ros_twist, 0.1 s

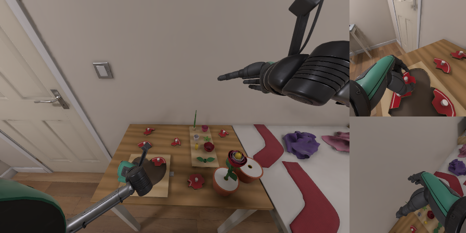R 516 -64 457, 63 67 -39, 71 -70 -6, 96, tips 15 -12 123, 21 106 124, 4 106 125, -13 107 122, -28 104 102. L 347 287 60, 52 7 -85, 7 -100 -4, 22, tips 15 -21 124, 15 -73 125, 6 -43 73, -10 -39 65, -21 -39 59. Camera 112 23 581, 76 21 -61, 26 -97 -2

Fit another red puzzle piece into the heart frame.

right_twist: {linear: {x: 0.000, y: 0.000, z: 0.000}, angular: {x: 0.00, y: 0.00, z: 0.00}}
right_gripper: {position: 0.096}
right_thumb: {thumb_x: 0.000, thumb_y: 0.000, thumb_z: 0.000}
right_index: {index_x: 0.000, index_y: 0.000, index_z: 0.000}
right_middle: {middle_x: 0.000, middle_y: 0.000, middle_z: 0.000}
right_ring: {ring_x: 0.000, ring_y: 0.000, ring_z: 0.000}
right_little: {little_x: 0.000, little_y: 0.000, little_z: 0.000}
left_twist: {linear: {x: 0.182, y: -0.110, z: 0.003}, angular: {x: -0.09, y: -0.19, z: -0.22}}
left_gripper: {position: 0.023}
left_thumb: {thumb_x: 0.000, thumb_y: 0.000, thumb_z: 0.000}
left_index: {index_x: 0.000, index_y: 0.000, index_z: 0.000}
left_middle: {middle_x: 0.000, middle_y: 0.000, middle_z: 0.000}
left_ring: {ring_x: 0.000, ring_y: 0.000, ring_z: 0.000}
left_little: {little_x: 0.000, little_y: 0.000, little_z: 0.000}
